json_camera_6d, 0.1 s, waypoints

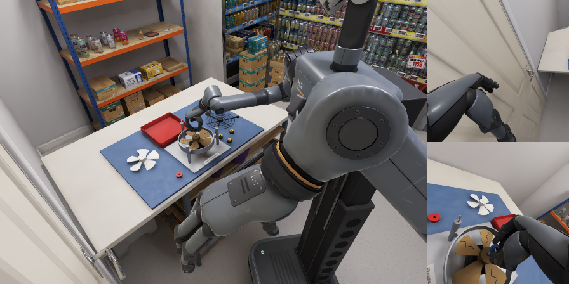R -94 -67 1303, 6 76 64, -97 -10 21, 18, tips 17 28 123, 25 62 124, 6 63 125, -13 41 60. L 24 129 357, 5 76 65, 99 -12 6, 96, tips 17 13 122, 29 -106 123, 6 -107 125, -18 -107 121. Base. Camera 946, -5 -76 -65
{"right": {"position": [-0.094, -0.067, 1.303], "rotation": [-0.223, 0.636, -0.738, -0.973, -0.100, 0.207], "gripper": 0.018, "thumb": [0.017, 0.028, 0.123], "index": [0.025, 0.062, 0.124], "middle": [0.006, 0.063, 0.125], "ring": [-0.013, 0.041, 0.060]}, "left": {"position": [0.024, 0.129, 0.357], "rotation": [-0.125, -0.640, 0.758, 0.991, -0.120, 0.061], "gripper": 0.096, "thumb": [0.017, 0.013, 0.122], "index": [0.029, -0.106, 0.123], "middle": [0.006, -0.107, 0.125], "ring": [-0.018, -0.107, 0.121]}, "base": [0.000, 0.000, 0.000]}

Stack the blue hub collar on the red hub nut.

{"right": {"position": [-0.095, -0.075, 1.286], "rotation": [-0.223, 0.637, -0.738, -0.973, -0.099, 0.208], "gripper": 0.003, "thumb": [0.018, 0.035, 0.121], "index": [0.025, 0.059, 0.123], "middle": [0.006, 0.059, 0.123], "ring": [-0.013, 0.041, 0.059]}, "left": {"position": [0.023, 0.129, 0.358], "rotation": [-0.125, -0.640, 0.758, 0.991, -0.120, 0.061], "gripper": 0.096, "thumb": [0.017, 0.013, 0.122], "index": [0.029, -0.106, 0.123], "middle": [0.006, -0.107, 0.125], "ring": [-0.018, -0.107, 0.121]}, "base": [0.000, 0.000, 0.000]}
